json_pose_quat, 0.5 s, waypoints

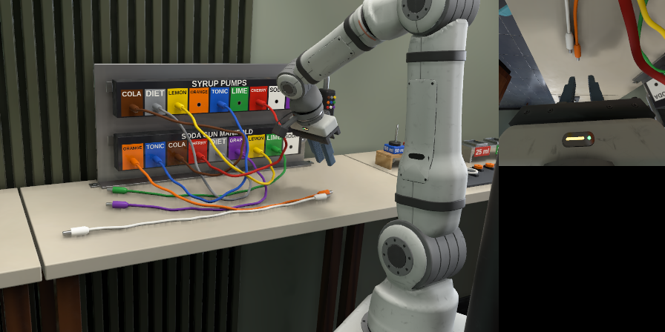R 373 -254 95, -14 -48 -86, 96 -27 -1, 24. Base. Camera -145 845 421, 53 -80 -28, -82 -57 5
{"arm": {"position": [0.373, -0.254, 0.095], "rotation": [0.156, 0.769, 0.583, -0.210], "gripper": 0.024}, "base": [0.000, 0.000, 0.000]}

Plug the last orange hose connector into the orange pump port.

{"arm": {"position": [0.366, -0.255, 0.059], "rotation": [0.149, 0.787, 0.559, -0.215]}}
